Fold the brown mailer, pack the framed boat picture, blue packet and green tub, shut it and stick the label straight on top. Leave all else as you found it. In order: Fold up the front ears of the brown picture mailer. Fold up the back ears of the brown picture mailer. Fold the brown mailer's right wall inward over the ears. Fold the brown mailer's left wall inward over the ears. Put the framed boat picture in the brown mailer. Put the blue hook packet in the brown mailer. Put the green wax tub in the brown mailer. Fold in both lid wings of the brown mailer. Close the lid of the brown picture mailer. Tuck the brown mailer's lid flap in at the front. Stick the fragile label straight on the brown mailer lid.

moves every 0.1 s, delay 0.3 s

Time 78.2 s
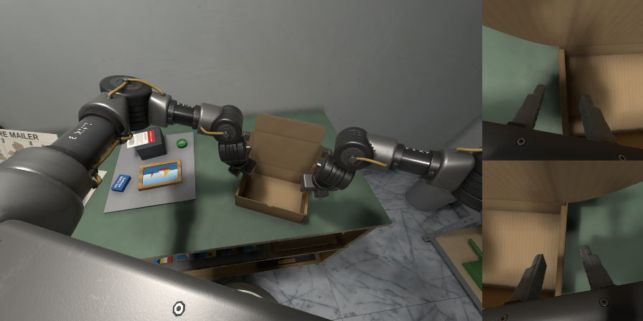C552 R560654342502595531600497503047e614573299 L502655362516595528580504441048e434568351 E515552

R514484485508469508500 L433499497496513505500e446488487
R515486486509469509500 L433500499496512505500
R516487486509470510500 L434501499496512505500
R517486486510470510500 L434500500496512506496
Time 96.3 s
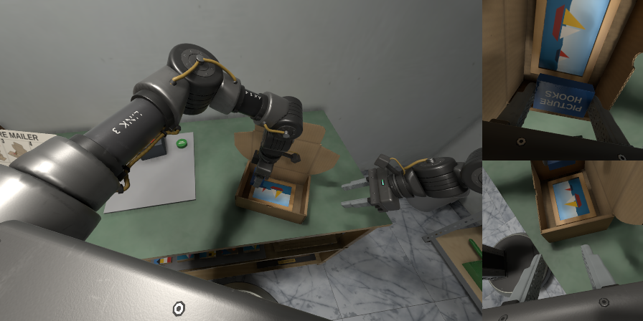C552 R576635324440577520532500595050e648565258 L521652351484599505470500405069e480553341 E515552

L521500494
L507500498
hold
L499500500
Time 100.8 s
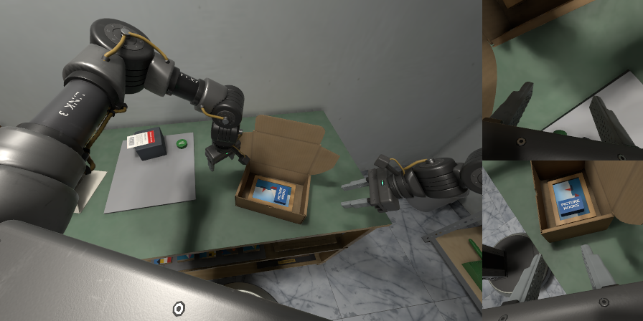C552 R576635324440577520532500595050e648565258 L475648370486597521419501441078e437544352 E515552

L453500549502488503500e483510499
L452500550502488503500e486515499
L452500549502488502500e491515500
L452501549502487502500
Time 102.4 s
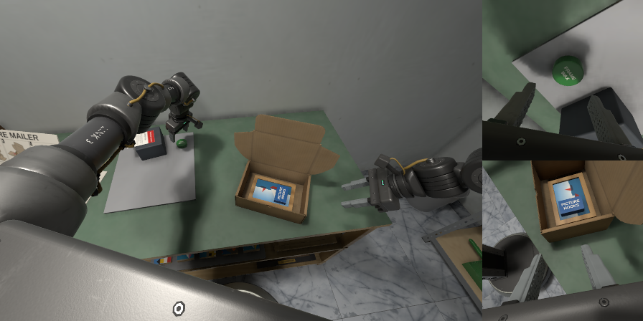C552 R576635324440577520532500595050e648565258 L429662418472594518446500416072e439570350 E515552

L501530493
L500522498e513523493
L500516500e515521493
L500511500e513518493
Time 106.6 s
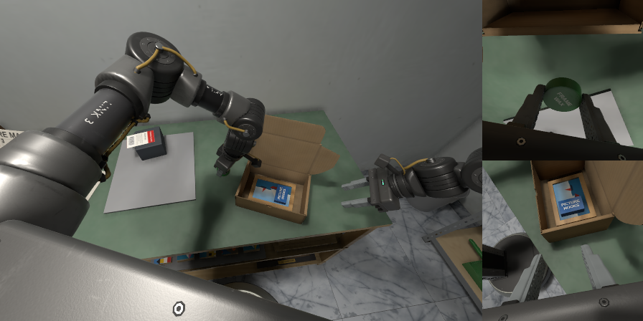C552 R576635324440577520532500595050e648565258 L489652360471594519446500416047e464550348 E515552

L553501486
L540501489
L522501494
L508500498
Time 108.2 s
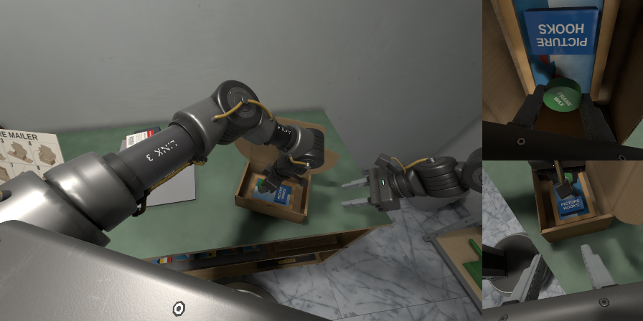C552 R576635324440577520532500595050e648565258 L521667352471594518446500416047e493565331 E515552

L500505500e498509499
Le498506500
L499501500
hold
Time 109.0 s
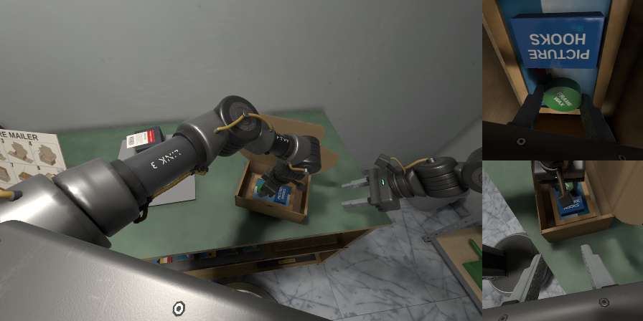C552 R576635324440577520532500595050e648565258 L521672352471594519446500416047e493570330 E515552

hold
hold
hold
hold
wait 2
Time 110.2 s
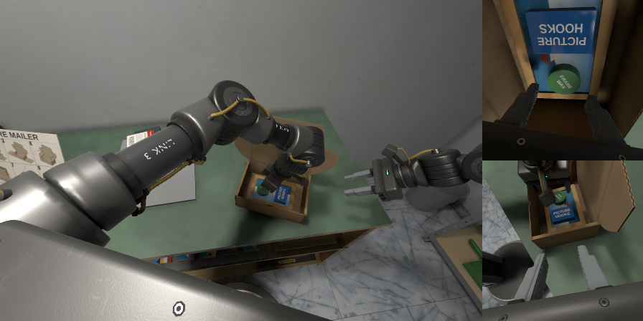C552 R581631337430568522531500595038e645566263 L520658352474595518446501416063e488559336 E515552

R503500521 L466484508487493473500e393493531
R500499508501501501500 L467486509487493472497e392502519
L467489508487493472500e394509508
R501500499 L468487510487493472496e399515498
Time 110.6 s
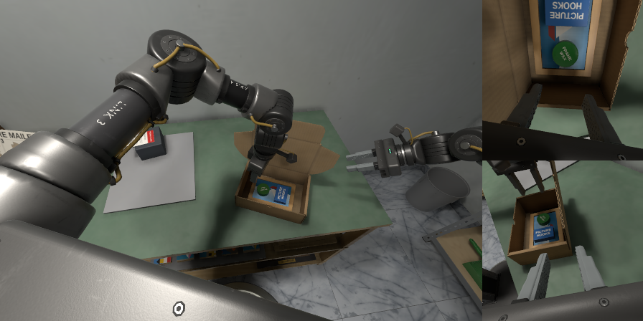C552 R585630352422558524530500596036e640567271 L512647354495600506452503412055e467548346 E515552

L467485513487493472500e405518488
L466482518487494472495e416518482
L465477524488495471500
L465474531489496471494
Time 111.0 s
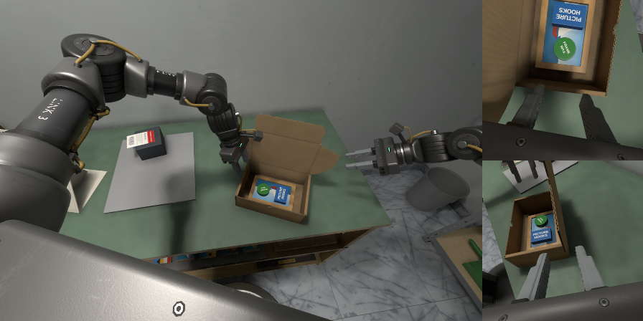C552 R586629353422558525530500595036e639567273 L500642358531595491462504408048e428550352 E515552

L472473541490497473500
L483478547491499476500
L497488544494500482500
L507496535496500489500
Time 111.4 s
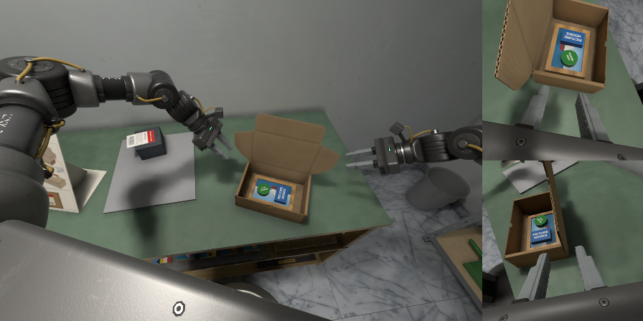C552 R586629353422558525530500595036e640567273 L486632371567571479469501405037e397557343 E515552

L508500519
L504500507
L500500500
hold
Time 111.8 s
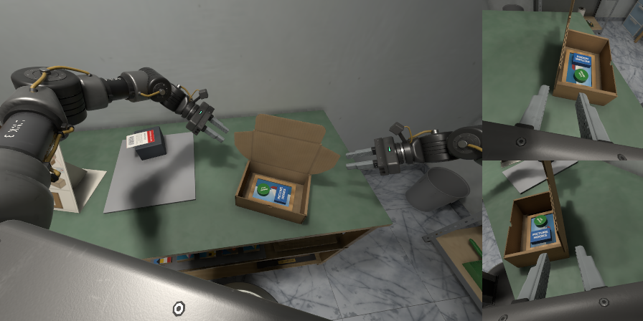C552 R586629353422558525530500595036e639567272 L486629384578557475469500405037e403561345 E515552

hold
R487501505499500501500 L515501497499500500496
R475500509498500501490 L529500493499500500488
R469500509 L534500490499500500500
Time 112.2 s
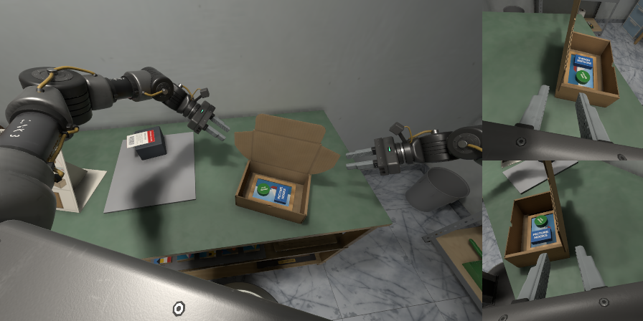C552 R586629353422558525530500595036e640567273 L486629384578557475470500405037e404562345 E515552

R475499508499500500478 L526499492499499500488
R484500504 L515500495
R492499502 L507499497500500500500
R498500500 L502500499
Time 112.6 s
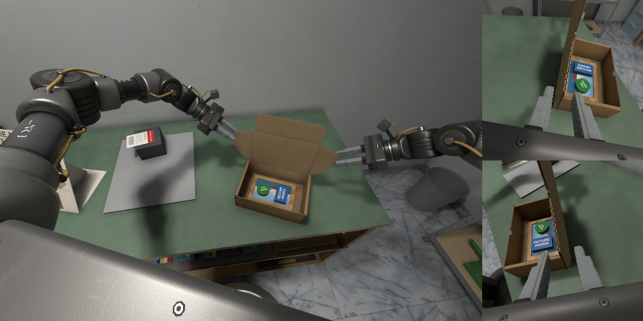C552 R576629356422558524530502595018e636569277 L497629381578557474470498405013e408564346 E515552

Le502510499
Le503517498
Le504520497
Le506517498
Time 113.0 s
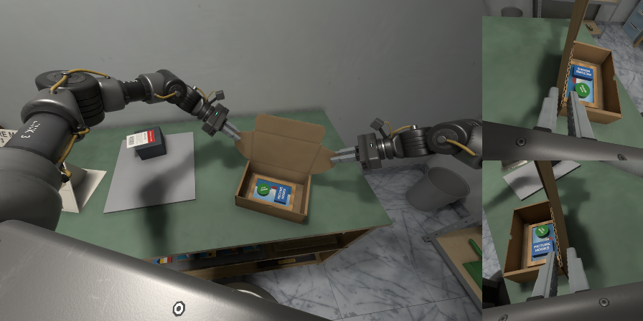C552 R574629357422558523530502595014e635569278 L499629381578557474470498405013e409564347 E515552

L500500501e508517497
Le509516498
Le510517498
Le510516497
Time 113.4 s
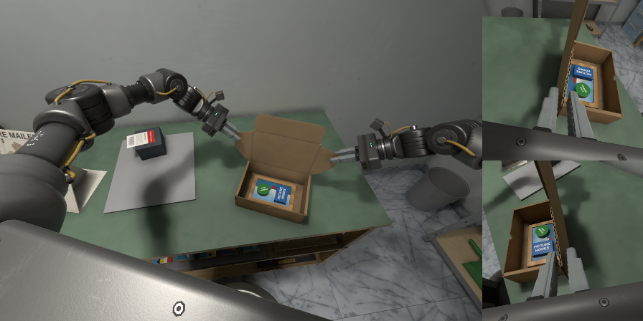C552 R574630357422558523530502595014e635569278 L498630381578557474470498405013e410571346 E515552

Re498508499
Re496516499
Re494520499
Re493520500
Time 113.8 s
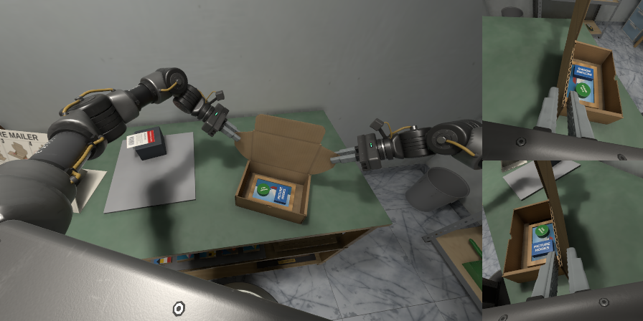C552 R574630357422558524530502595014e635570278 L498630381578557474470498405013e414578345 E515552

R499500500e491520501
Re490521501
Re489520502
Re488519503
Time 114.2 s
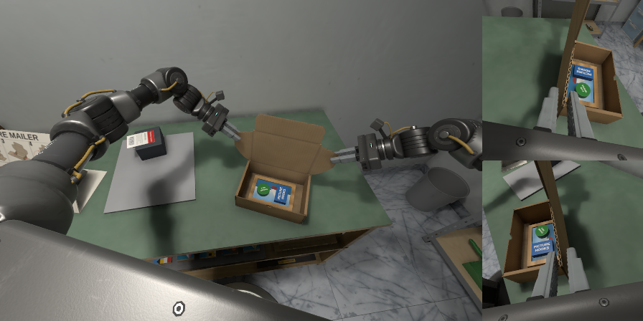C552 R574630357422558524530502595014e633578278 L498630381578557474470498405013e414578345 E515552

Re487519503
Re486518504
R500500499500501500486e487520502 L500500499500499500486
R499500498500505500500e493522492 L499499497500495500500
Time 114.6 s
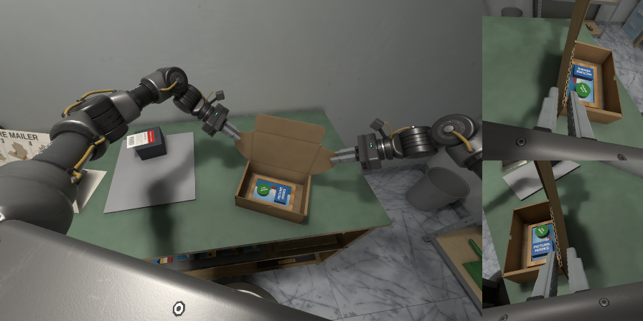C552 R574630357422558524530502595014e628585279 L499630381578557474470498405013e415578345 E515552

R498501495500512499500e501528477 L499500494500488500500e474525483
R495500492500522499500e507537459 L499500491501478501500e460539470
R493500489500531499500 L499500487501469501500
R490500487500539499500 L501500484501461500500
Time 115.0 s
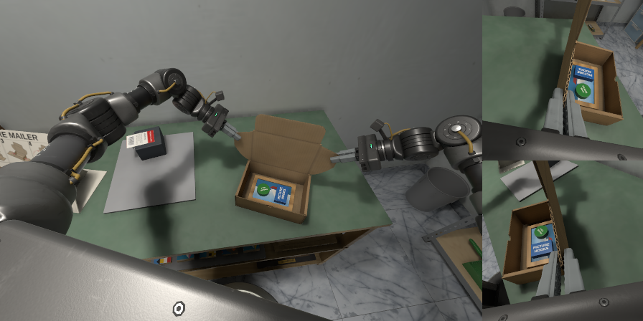C552 R574630356424558529536502593002e625594276 L498630380579557479476498403002e410582342 E515552

R487500487500544500500 L503500482500456500500
R484500489500546500500 L506500482500454500500
R482500491499546500500 L508500483500454500500
R482500494499545500500 L511500486499454500500
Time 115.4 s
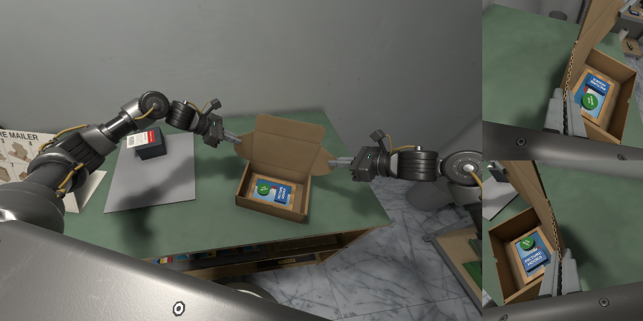C552 R571630352447559561575501566002e626611256 L499630375579558519524499403002e394598327 E515552

R482500497499543500500e445530523 L513501488499457500500
R483500500500539500500e428533525 L513500491500461500500e567537497
R486500502500532500526e434526520 L512500494501469500526e578548481
R495500501500512500500e472512506 L506500499500489500500e532516496
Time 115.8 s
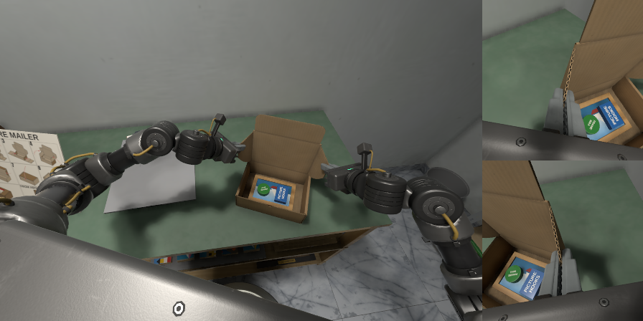C552 R565630349492560580600500510002e612623256 L502629369553559561576500435002e403610322 E515552

R504500500500489501500e523491496 L498500501499511499500e465470518
R511501500500470501500e563474482 L489499507500529500500e422445523
R514501501500459501500 L486500509500540499500e423453506
R517500500500455501500 L484499510500545499500
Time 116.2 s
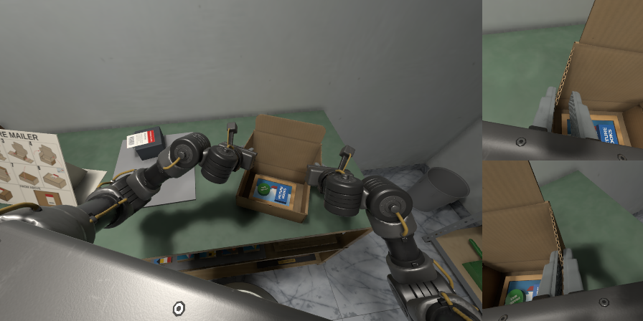C552 R562630349512559580599500485012e596630261 L504630367537559572589500455026e420621318 E515552

R521498497501455501500 L481498510500545499500
R525499492500456501500 L475499507500545499500
R528500486500457502506 L469500504500544499506
R528499493500460502500 L472500510500540499500
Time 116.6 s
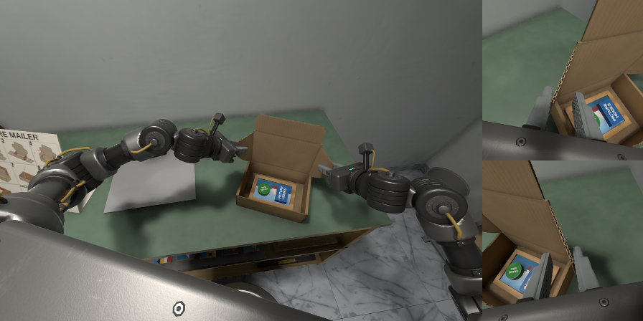C552 R569630349466560573591500542028e623616252 L498629372570559540550500414028e391600324 E515552

R525499507500463502500e516454539 L482500521499536499500e524462536
R522499522500468501516e507445558 L494500530499532499516e544454548
R517500532500476501500e497443563 L504500536499525499500e555450550
R510502536500482501500e484446566 L512501535499519499500e568454543
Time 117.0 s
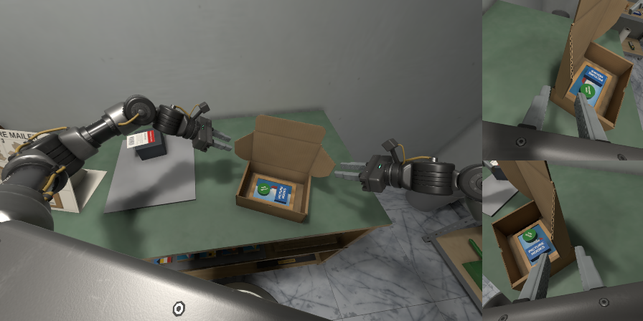C552 R579630347433558546557501582034e633602257 L489630376581558499500499400034e390588331 E515552

R502500533500487500516e476452560 L517500529500513500516e570463533
R491498527e478466543 L523497517
R480499515 L525499501
R473500498 L522500482500500501500
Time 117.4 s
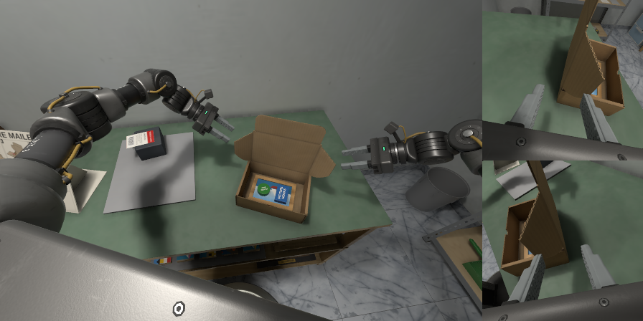C552 R583630358422557525532502595064e629581280 L492630388579556475471498404064e414570346 E515552

R471499486 L517500472
R472499482 L514499470
R473499486500500500496 L515499473500500500496
R474500492 L517499478
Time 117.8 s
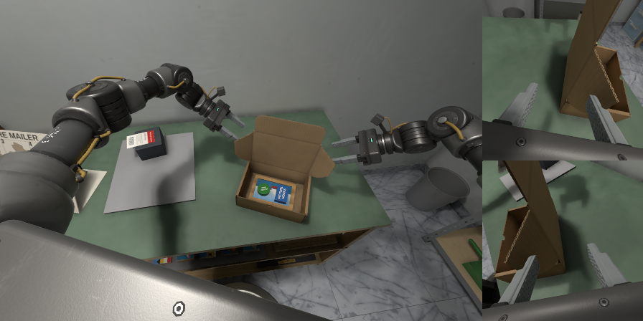C552 R576630361422558524530502595066e626580285 L500630386578557474469498405066e420570348 E515552

R476500497500500500486 L518499484500500499486
R478500501 L518499489
R481500503500500500484 L518500492500500500484
R483500506 L518500496
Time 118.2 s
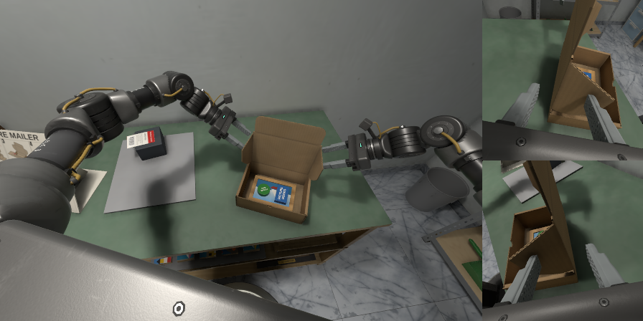C552 R565630357422558524530502595052e627587280 L506630376578557474470498405052e413577345 E515552

R485500508500500500480 L517500498500500500480
R487500508 L515500499
R491500507500500501490 L512500501500499500484
R494500506500500501489 L508500501
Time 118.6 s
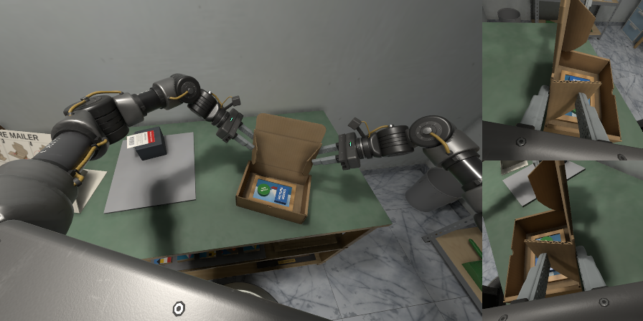C552 R558630359422558524530502595023e624588282 L513630374578557474469498405022e416578345 E515552

R497500505500500500493 L506500502
R497500504 L505500502
R497500504 L505500502
hold
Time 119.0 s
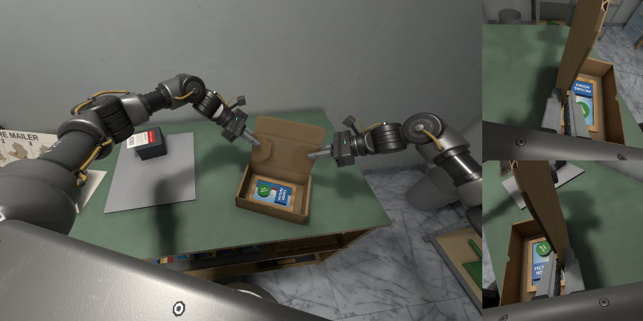C552 R557630361422558523530502595007e622588284 L515630374578558474470498405006e419578346 E515552

hold
R496500502
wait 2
R494501494508501498500 L502501491508500497500
R492501486516501496500 L500502484516500494500
R490503480521501494500 L498503477521500493500
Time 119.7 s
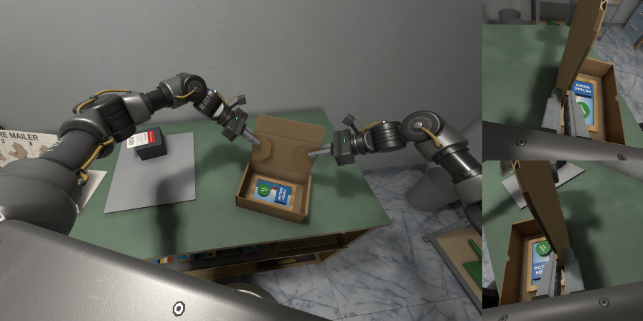C552 R557630362422558523530502596006e621587285 L515630375578558474470498405006e420578346 E515552

R489504479522501494500 L497505476522500493500
R490506481522500494500 L498506478521500493500
R490507482522500495500 L498508479521499492500
R490509482521500495500 L498509480521500492500
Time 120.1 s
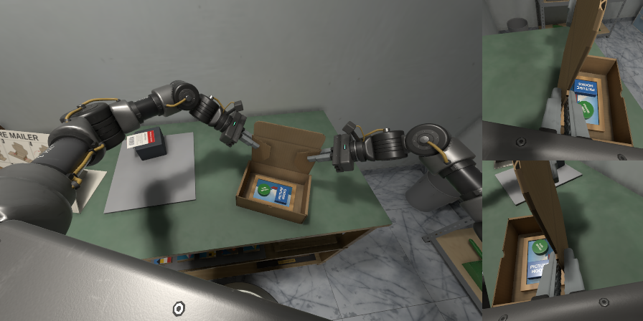C552 R556630357425558532530485594006e626593277 L514630371581557483470515406006e410582342 E515552

R490511482521500495500 L498511479521500492500
R490512483521500495500 L498512481521500493500
R491513483521500495500 L499513481521500492500
R491514484521500495500 L499514482521500492500e485521476
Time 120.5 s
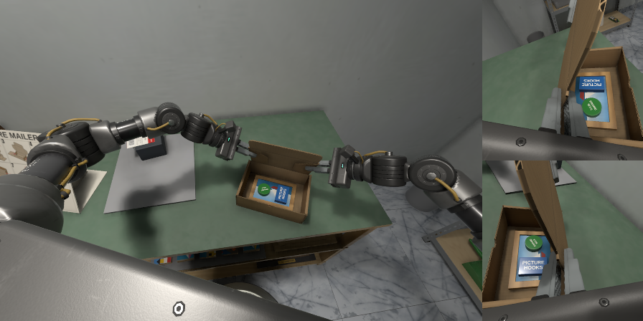C552 R553633350430553549527457586006e631601262 L512633363585552499473543414006e398589334 E515552

R491516485521499495500 L499515483521500492500
R492517486521499495500 L499516484521500492500
R492517488520499495500 L500516486520500492500
R494512491514500497500 L501511490513500494500
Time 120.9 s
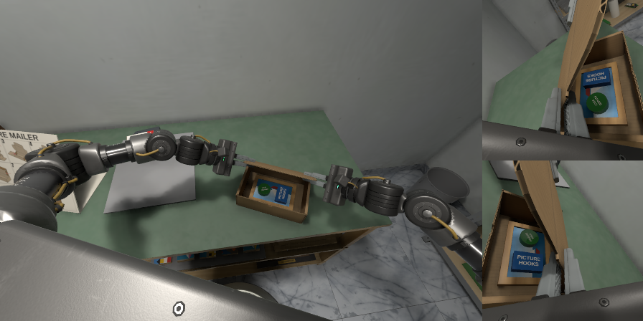C552 R551638343436542564521430568006e630611245 L509638356590542514478570432006e388599323 E515552

hold
hold
hold
R497501500500499501509
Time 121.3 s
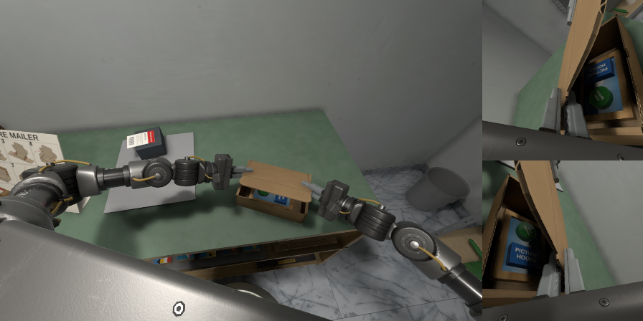C552 R550643339438532572516415551006e628617236 L508643352592531522483584449006e386605316 E515552

hold
hold
hold
hold
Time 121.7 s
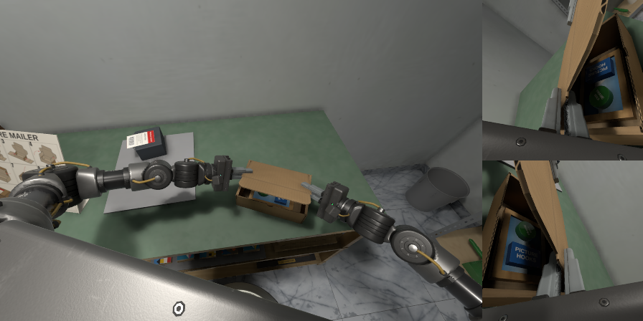C552 R549643339438532572516415551006e628617236 L508644352593531522483584449006e386605316 E515552

hold
R508496491
R517491481500500500503
R526487472e526478473
